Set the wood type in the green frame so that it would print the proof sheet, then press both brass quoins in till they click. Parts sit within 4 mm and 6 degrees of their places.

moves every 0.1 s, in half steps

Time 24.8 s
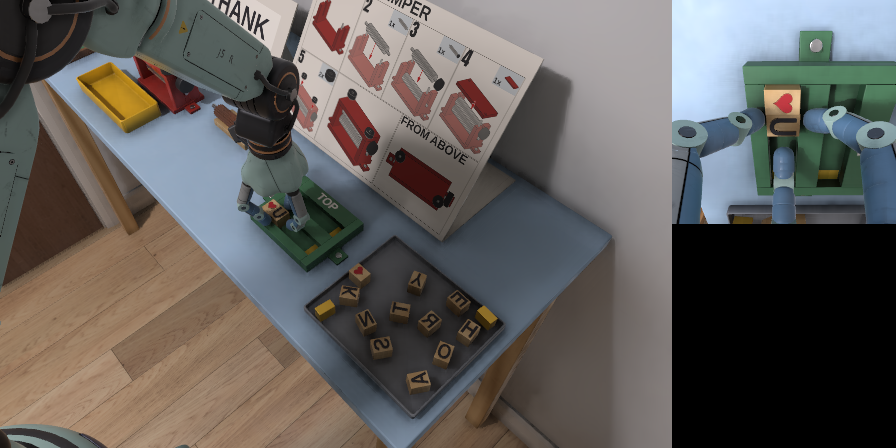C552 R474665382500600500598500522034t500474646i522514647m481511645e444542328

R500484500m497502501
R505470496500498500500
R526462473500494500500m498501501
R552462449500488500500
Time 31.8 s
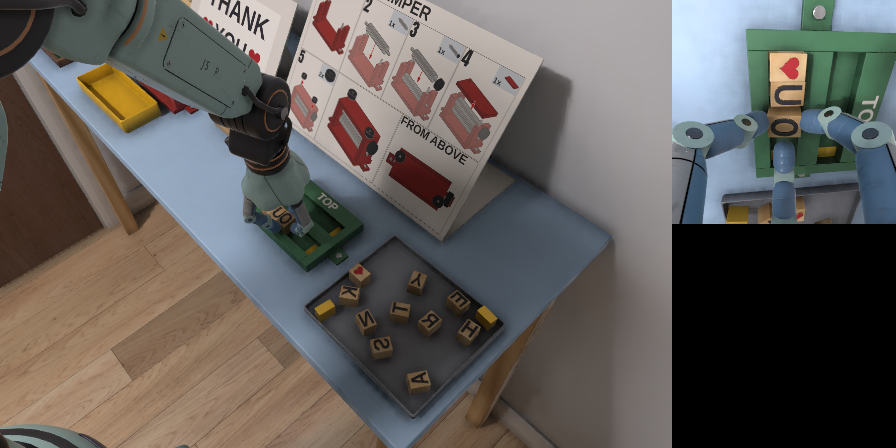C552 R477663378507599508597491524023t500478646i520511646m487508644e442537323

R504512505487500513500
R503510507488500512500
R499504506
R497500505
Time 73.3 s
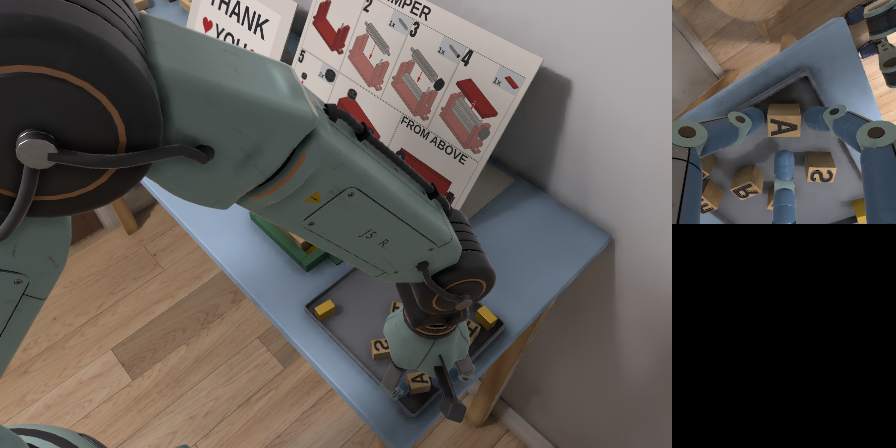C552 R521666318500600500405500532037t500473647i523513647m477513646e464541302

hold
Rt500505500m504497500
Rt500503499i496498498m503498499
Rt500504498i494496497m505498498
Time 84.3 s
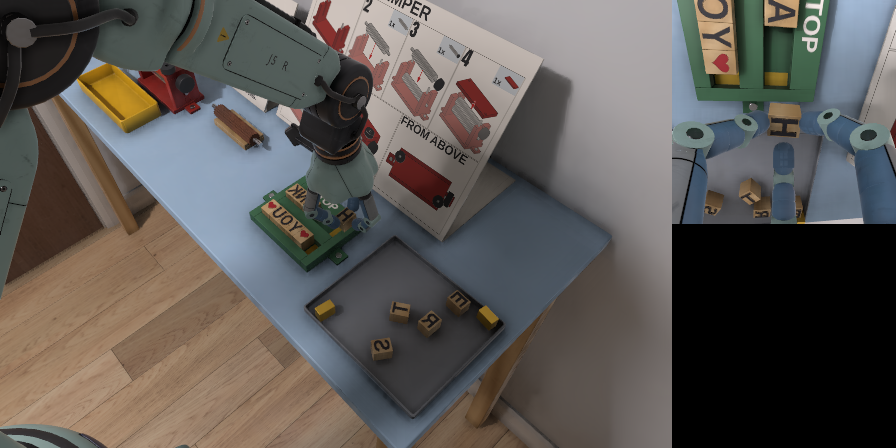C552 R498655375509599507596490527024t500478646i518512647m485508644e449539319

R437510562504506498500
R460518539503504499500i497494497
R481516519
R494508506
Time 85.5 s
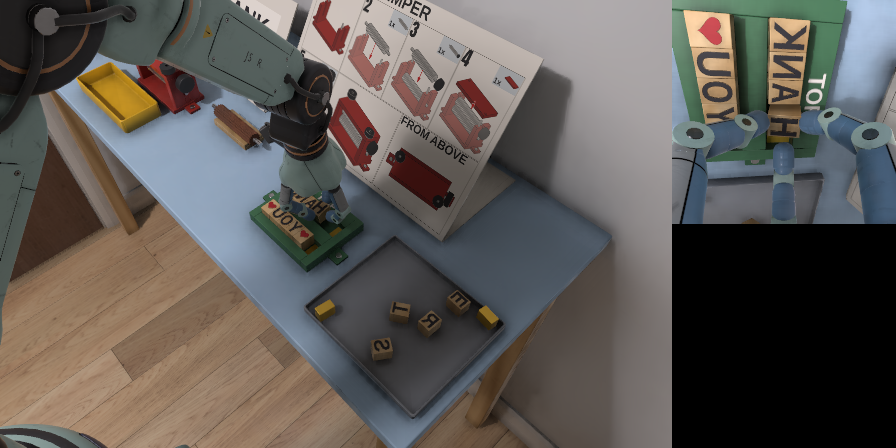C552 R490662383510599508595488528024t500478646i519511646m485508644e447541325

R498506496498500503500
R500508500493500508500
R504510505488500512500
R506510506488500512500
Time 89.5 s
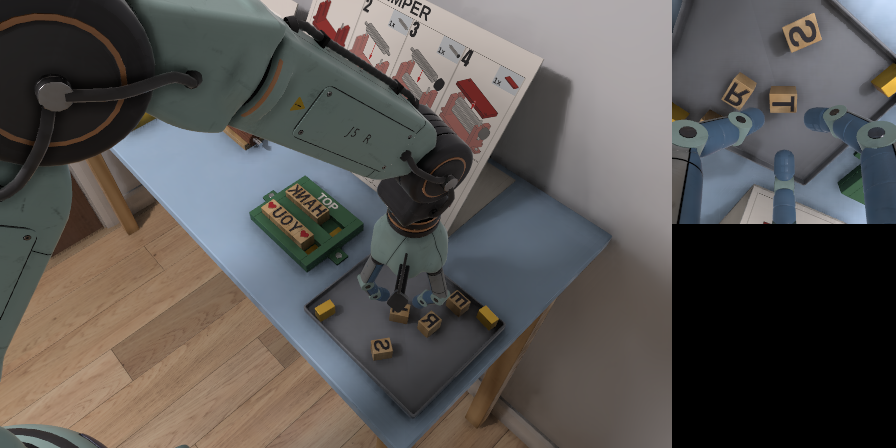C552 R518658344500600500427500568037t500473647i523514647m477514646e459541311

R501514498
R502526497500502500500
R501530498
R500528500
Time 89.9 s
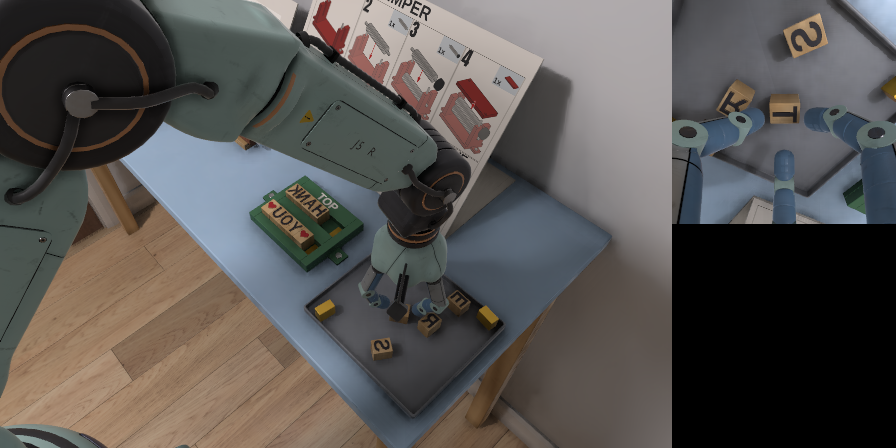C552 R518663344500600500428500569037t500473647i523514647m477514646e461543312

R498524499
R500518500
hold
R500502500
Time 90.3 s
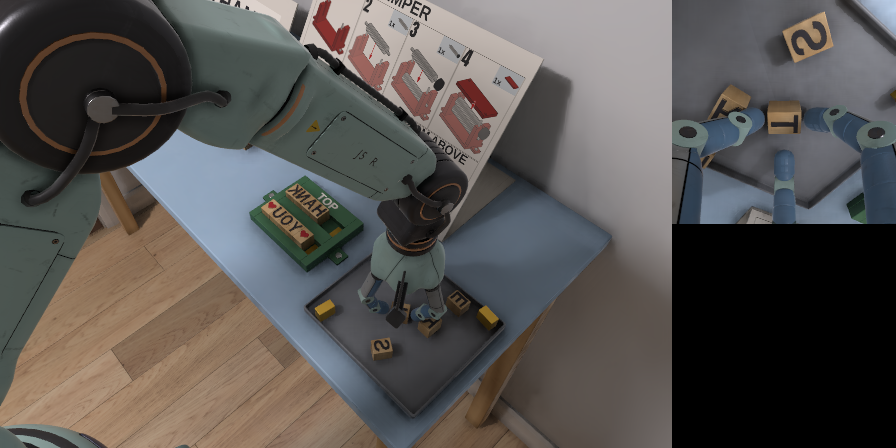C552 R518666344500600500428500569037t500473647i523514647m477514646e463544313

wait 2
Rt500505500i496497500m504498500
hold
Ri496497500m504498500
Rt500503499i497498499m502498499
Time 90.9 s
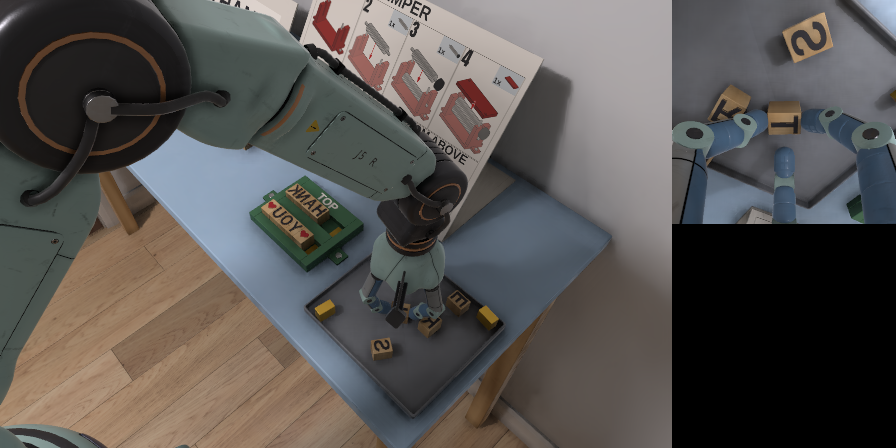C552 R518666343500600500428500569030t500477647i520512647m481512646e463544313

R500498500t500505498i494497497m504497498
R500484500
R499468502500506500500t500505498i495495498m504498499
R493454512499532502500
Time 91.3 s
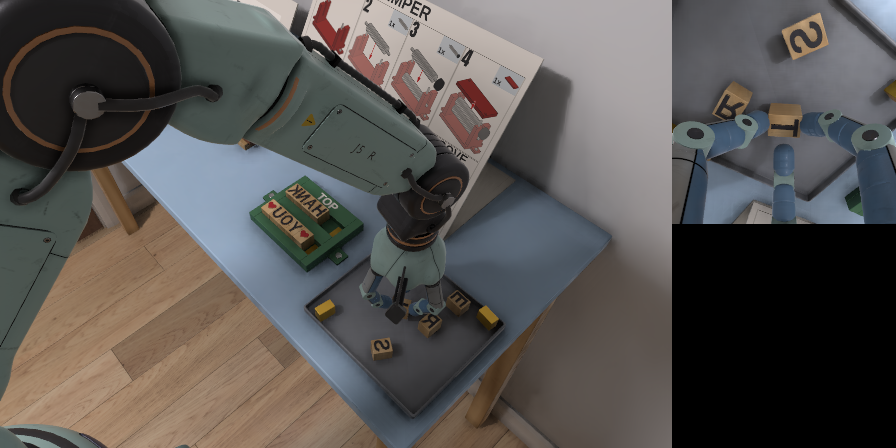C552 R518663344500600500429500570025t500479646i518512646m484509645e461543312

R484452526501560503500
R472466542502580504500
R463484553504590505500
R460496555506594506500
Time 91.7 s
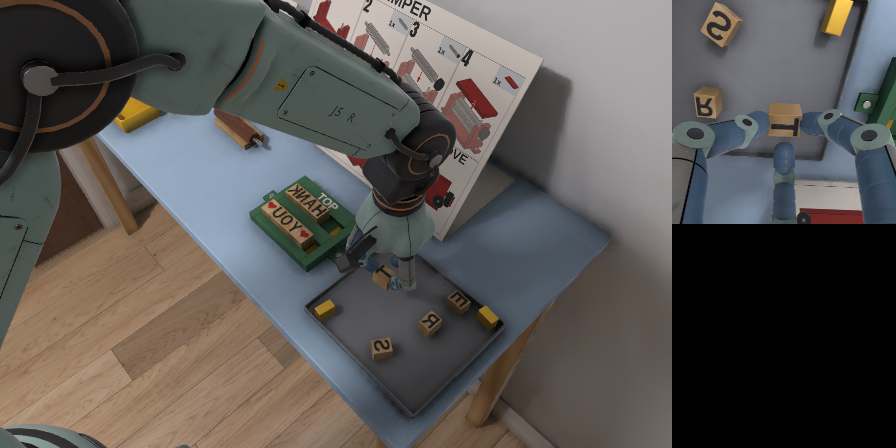C552 R512655352498600502477497597024t500479646i518512646m486508644e456540313

R459498557506596506500
R460498558507596504500i497494498
R460500558506594501500
R459500557507594500500
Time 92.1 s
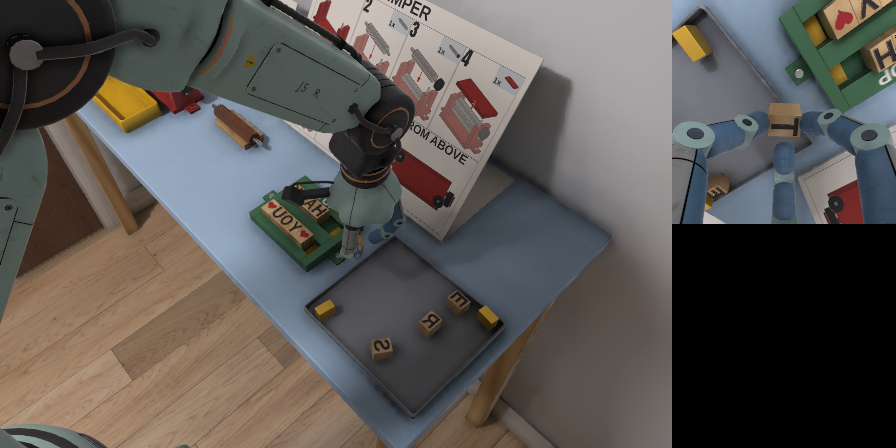C552 R504655365500600508547493588024t500479646i518512646m486508644e452539316

R459502557507594500500
R461506553507590500500
R464510548505584499500
R475514534504564498500
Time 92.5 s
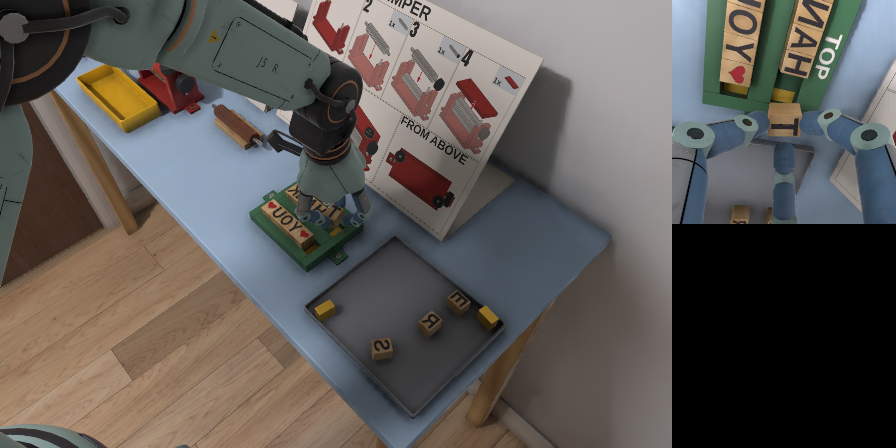C552 R495656376507599510591489539024t500479646i518512647m486508644e447538320

R487516518504542498500
R496510507503520499500
hold
R500500500t500504499i498494498m499500500
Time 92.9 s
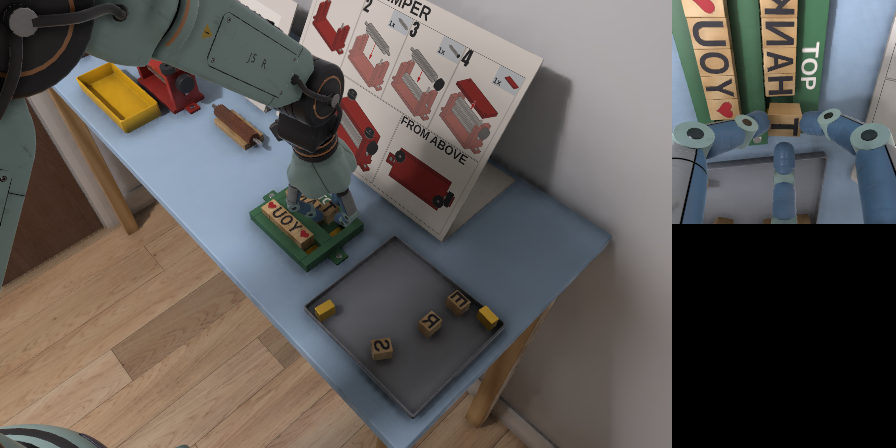C552 R494658379510599510597488521024t500479646i518512647m486508644e447539322

hold
R500502500
R501510498502496501500
R501520498503494502500i496495498
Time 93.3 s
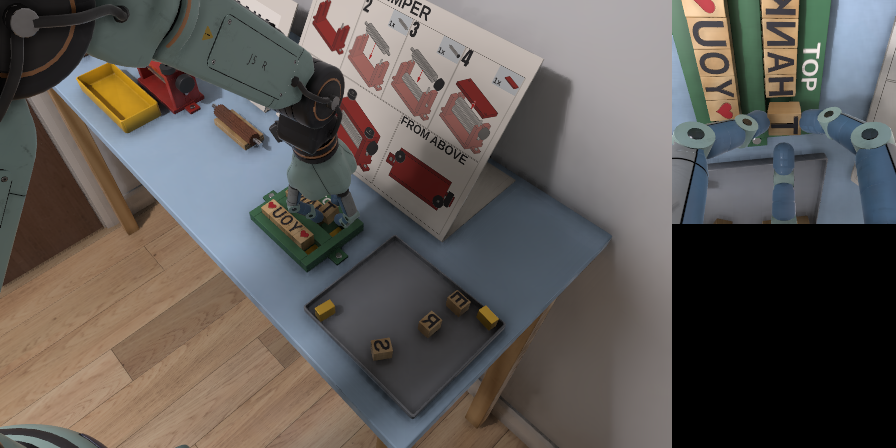C552 R494659379510599510597488522025t500478647i520511647m485508645e447539322

R501520498
R498516499501498503500
R497508498499498502500
R498504496497498501500
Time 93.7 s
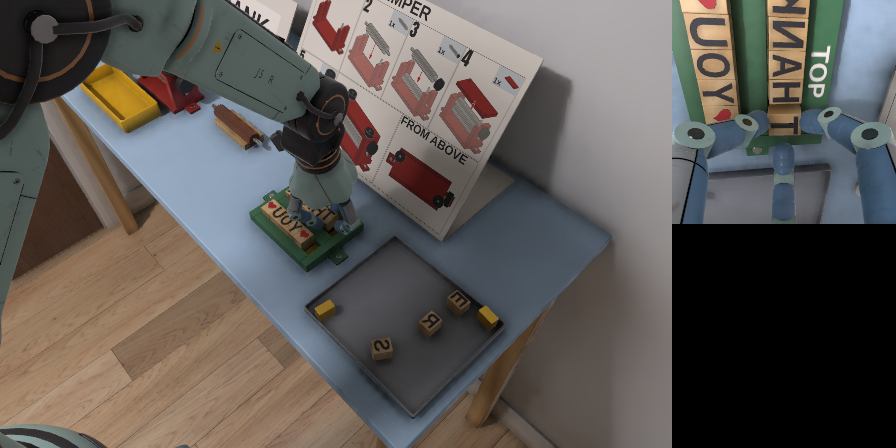C552 R493663378508599511596489524025t500479647i520511647m485508645e449541323

R500506500493500508500
R504510505490500513500
R506512506487500513500
R501510505491500511500i497495498m499501500
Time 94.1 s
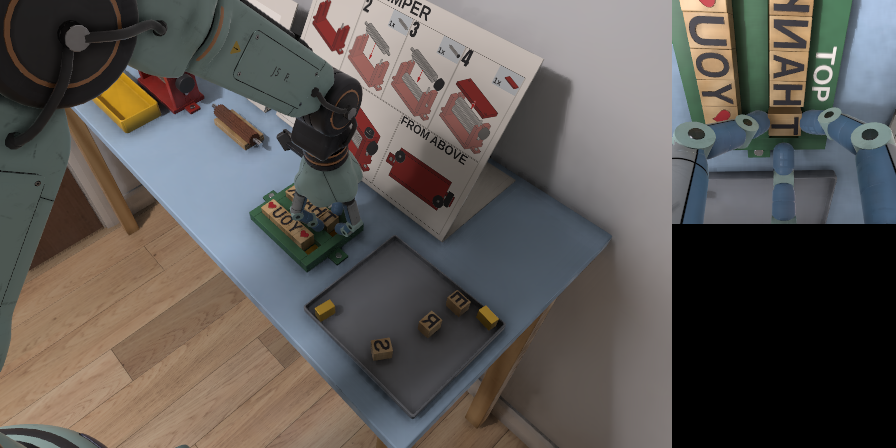C552 R494664379501600504597498525025t500479647i519512647m485508645e452545326

R499506506494500506500
R497500505
hold
R499500502i496494498m501499500
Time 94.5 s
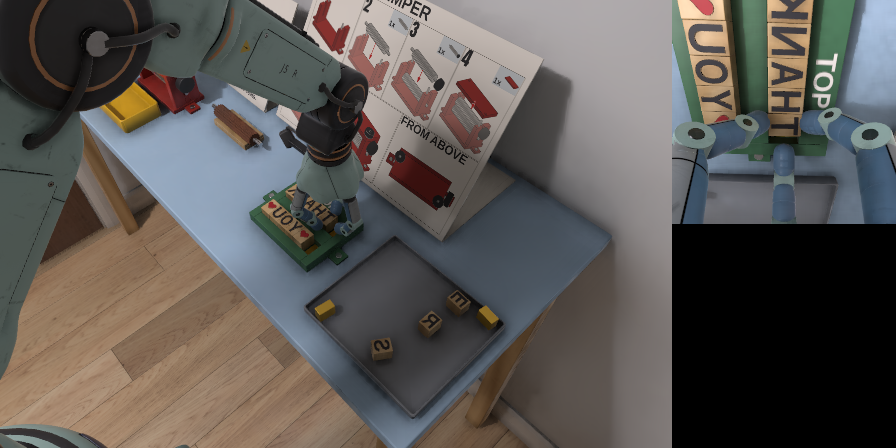C552 R493665379498600502597501525025t500479647i519512646m484509645e453546327

hold
hold
Rt500503499i497495499
Rt500501500i499498500
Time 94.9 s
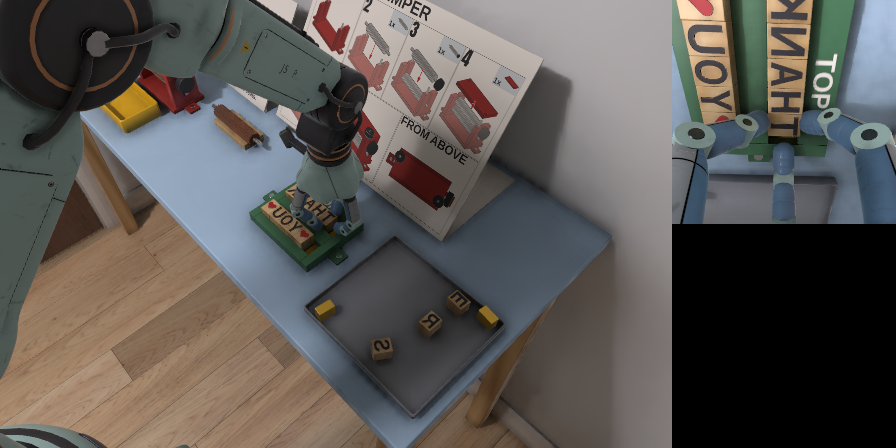C552 R493665380498600502597501525025t500478647i519512647m485508645e453546327

Rt500499500i501501500m498501500
Rt500497499i503502499m496502500
Rt500496499i504502499m496503500
hold
Rt500497500i502500500m497502501
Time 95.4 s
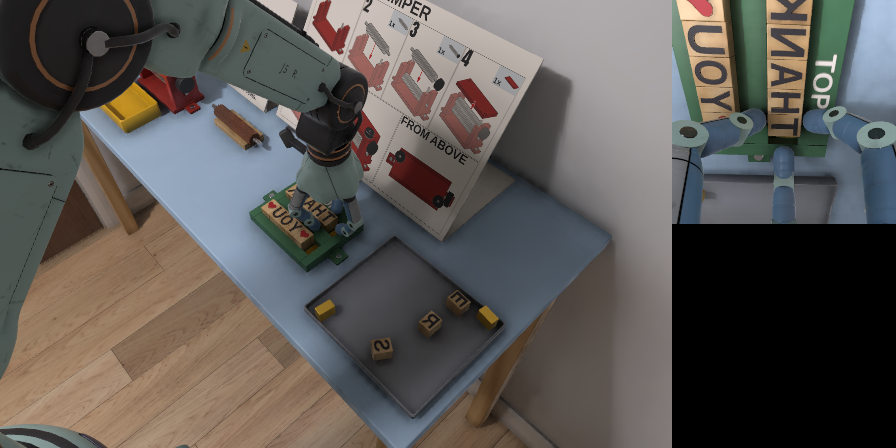C552 R493665380498600502597501525034t500474646i522514646m481511645e452546327

Rm497502501
R500498500m497502502
R500486500m497501501
R500474496m498501501
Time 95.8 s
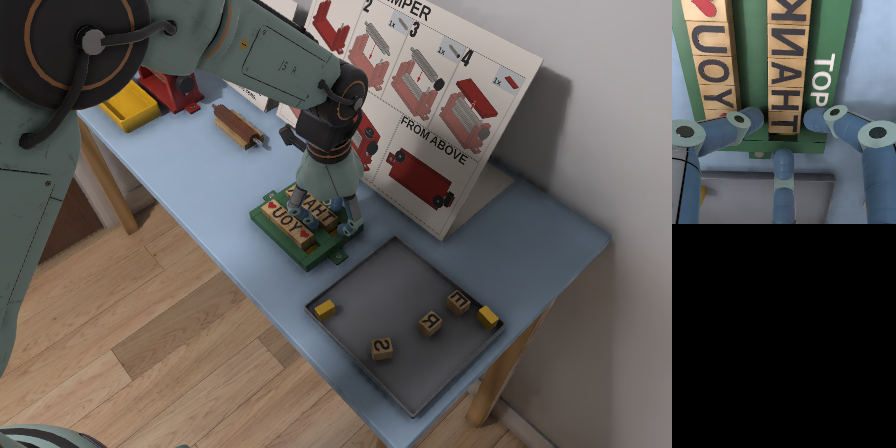C552 R493663380498600502597501525037t500473646i523514646m478513646e452546327

R499464471500506500500
R499464443500510500500
R498476422498510499500
R500490411498512499500
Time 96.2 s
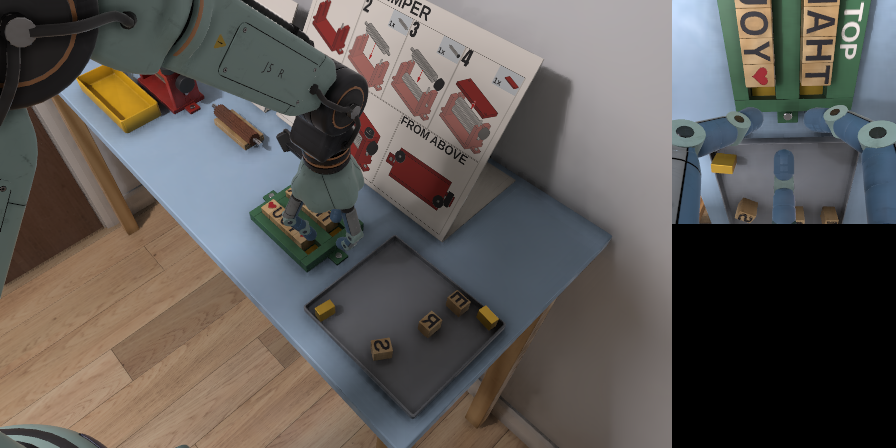C552 R493657366499600502598500518038t500473646i523513646m477513647e449539319

R499498408497512501500
R498500407497512501500
R498500410497512498500
R499502417497512498500
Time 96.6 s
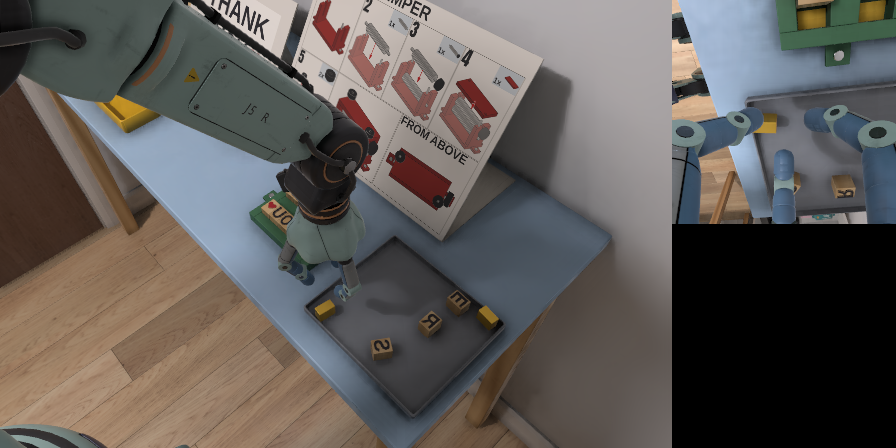C552 R493657346500600501600500509038t500473646i523513646m477513647e446533310

R500506439498508499500
R499508462497504501500
R500504484497502501500
hold
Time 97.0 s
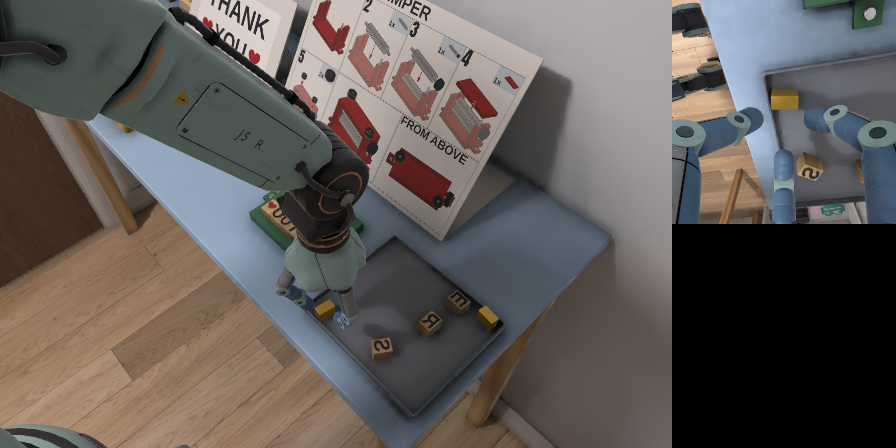C552 R493658339500600500600500506038t500473646i523513646m477513647e445531306

hold
R501514503
R501526505500498500500
R501530505
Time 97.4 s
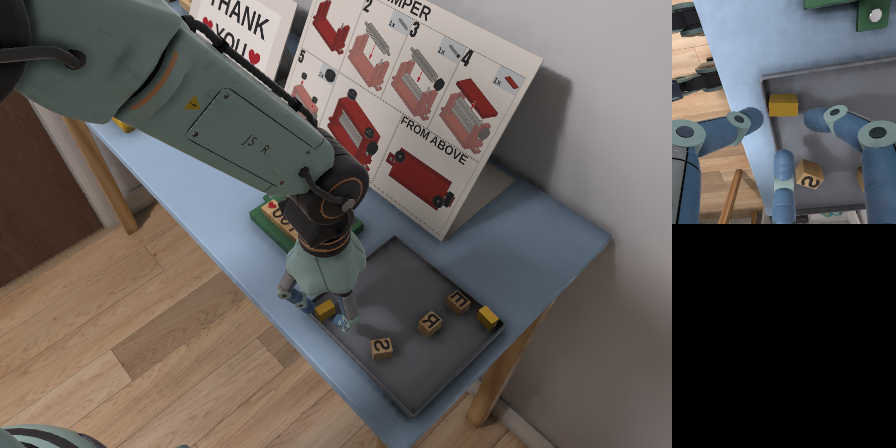C552 R493662340500600500600500507038t500473646i523513646m477513647e447533308

R501528503
R498524499
R498518499
hold
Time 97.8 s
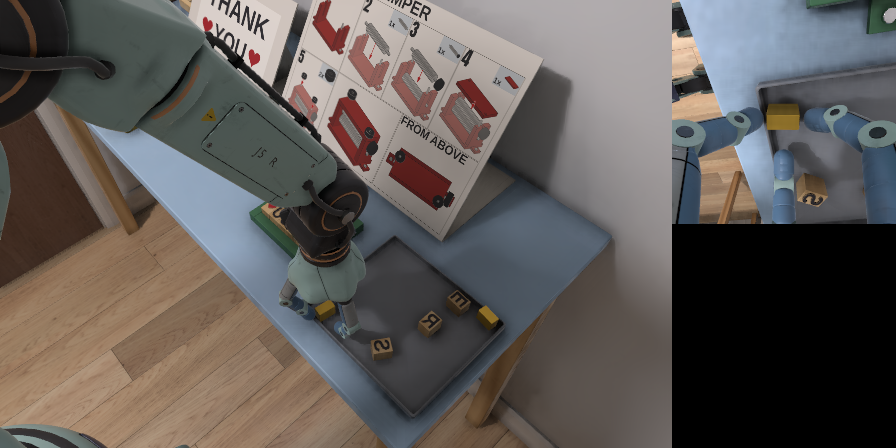C552 R493666340500600500600500507038t500473646i523513646m477513647e450535310

R500502500
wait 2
Rt500504500i497498500m504498500
hold
Rt500504500i497498500m504498500
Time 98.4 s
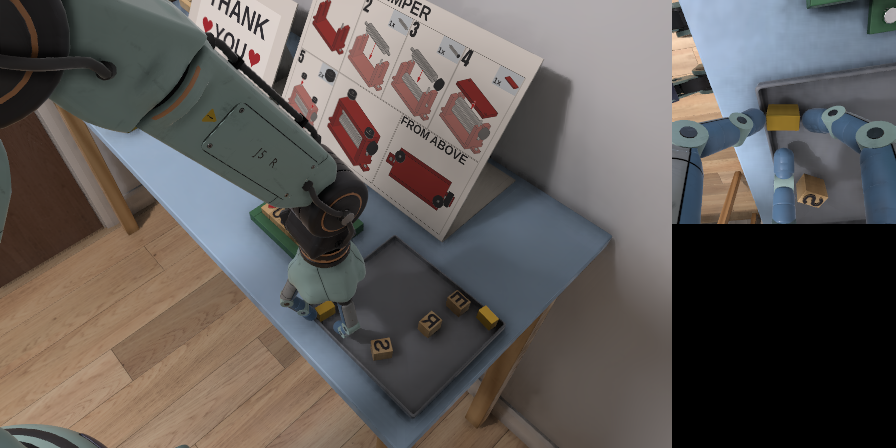C552 R493666340500600500600500507032t500475646i521512646m479512647e450535310

Rt500501500i500499500m501499500
Rt500504499i496497499m505497498
Ri495497498
R502494501t500504499m505497498
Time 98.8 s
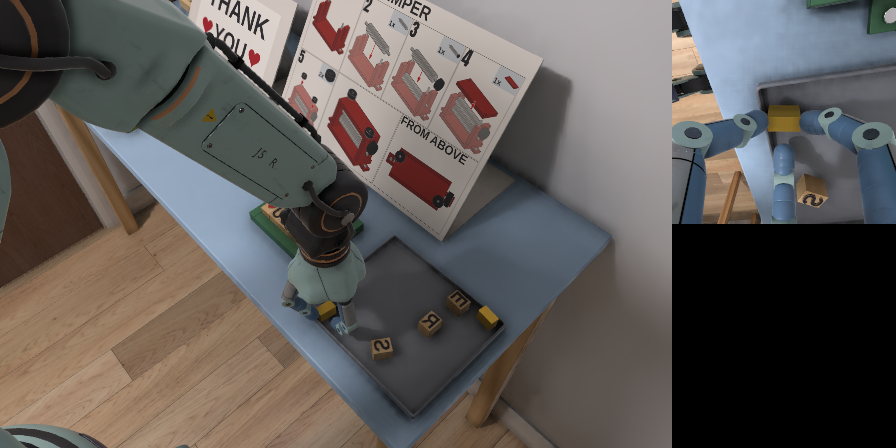C552 R493666340500600500600500507026t500478646i519512646m484509645e450535310

R502480501t500504499
R497460510501498498500i496496499
R493444526503494495500m501499500
R488450551506492494500t500504499i496495499m501499500
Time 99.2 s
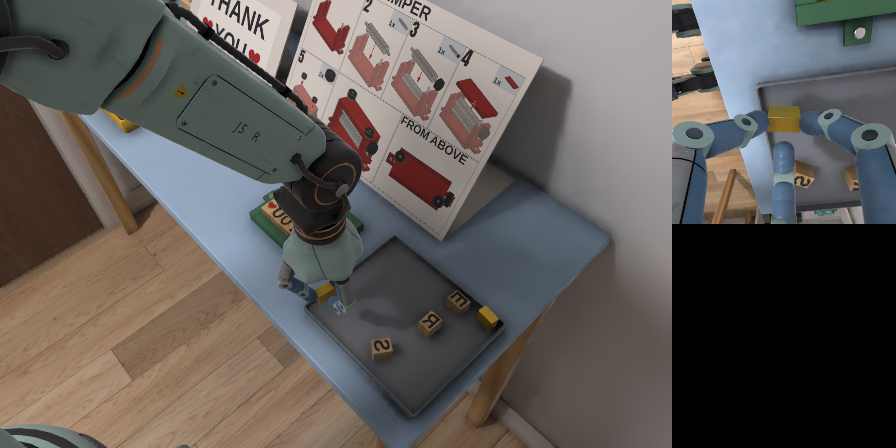C552 R492657344502600502600497510023t500478646i518512646m486508644e445532307

R481472577507490492500
R480494591508488491500
R481506594508486491500t500503499i498495498m500501500
R483512574507488492500t500502499i499496499m498501501
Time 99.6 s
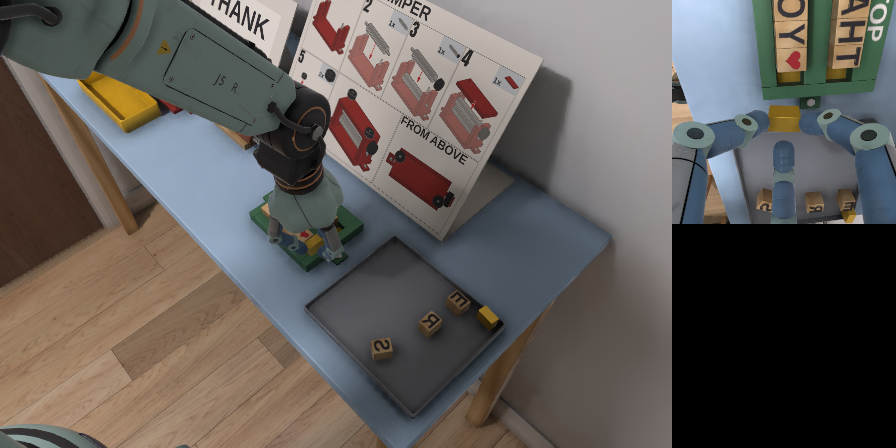C552 R488656363509599507598490518023t500478647i518512647m487508644e442532312

R490520543505494496500i500497499m497502501
R496518519504496498500t500501499
R499508506503498499500t500502499
Rt500503499i496496498m501499500
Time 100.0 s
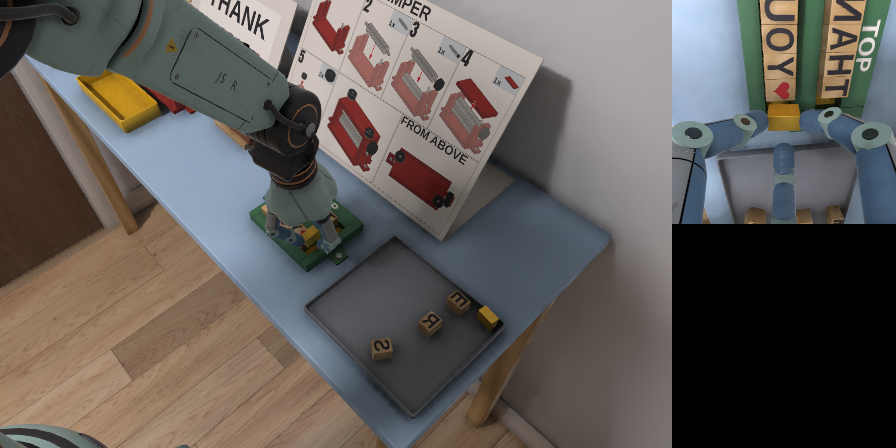C552 R487659367510599509597489521026t500477646i520511647m484509645e443534315

Rt500504499i495495498m503498499
R500500500t500505499
R501500498t500505498
R503500495501502498500
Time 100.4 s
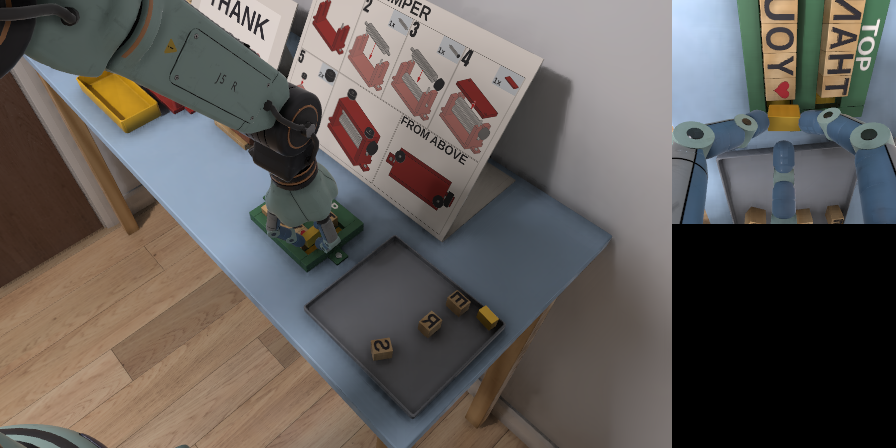C552 R487659367510599509597488520023t500478647i519511647m487507645e443534315

R503504495t500503498i497496498m499501500
R502510497t500502499i498496498
R498514499
R496512502t500504499i496495498m501500500
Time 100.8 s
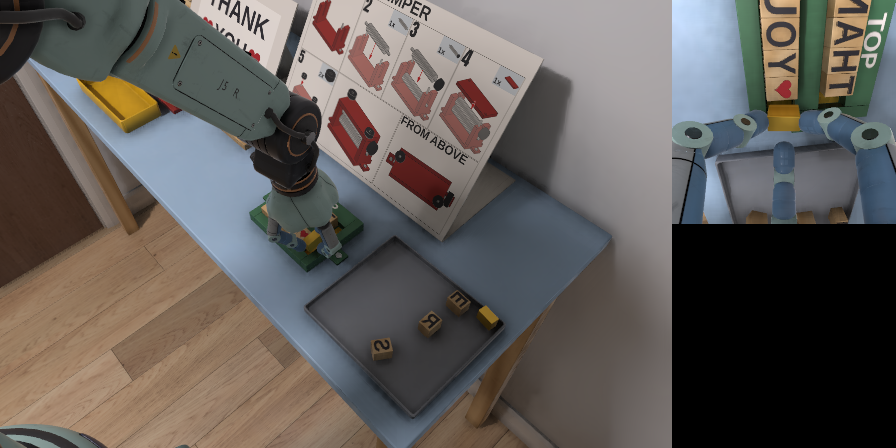C552 R487661367511599510597488519024t500478646i519511646m486508645e444534316

R498510503t500505499m501499500
R499510502
R498508499
R498506496t500504498
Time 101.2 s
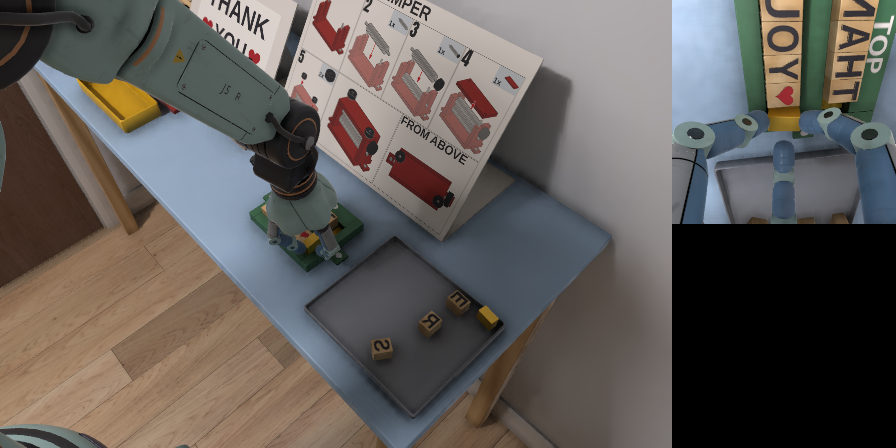C552 R487663367511599510597488520023t500478647i519511646m487507645e444535317

R498504499495500504500t500503499i497496499m499501501
R502506501489500510500t500502499i498497499m498501501
R504508505487500513500i498497499
R504508505490500513500t500501499i499497499m498501500
